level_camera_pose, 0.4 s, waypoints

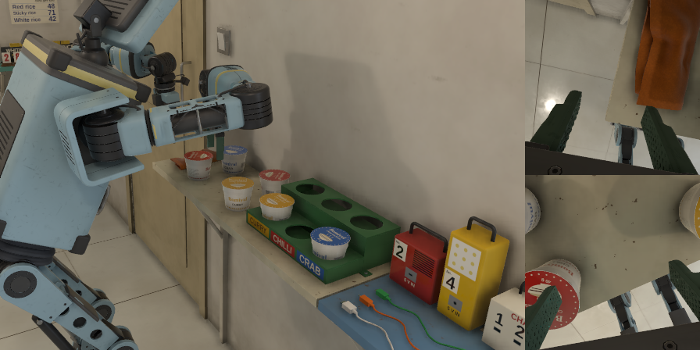R -123 564 1564, 1 100 0, 31 0 -95, 106. L -297 569 1813, 9 99 6, 54 1 -84, 60. Base. Camera 692, 1 38 92, 100 -3 0
R469641641501600500531500405106 L426642703509599506554501416060 B500500500

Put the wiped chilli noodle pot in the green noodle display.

R456645660500600500538500407106
